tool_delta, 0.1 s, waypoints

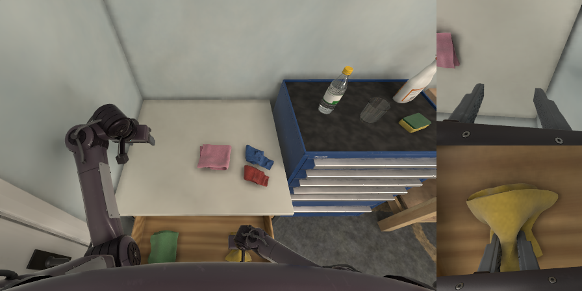R 96 979 160, 0 100 4, -100 0 1, 19. L -269 578 426, 0 93 37, -100 0 1, 66. Base. Head 0 54. Camera 1637, 0 81 58, 100 0 0

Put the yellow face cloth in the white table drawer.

R499481503500498500492 L501500499 B501500500 E502499
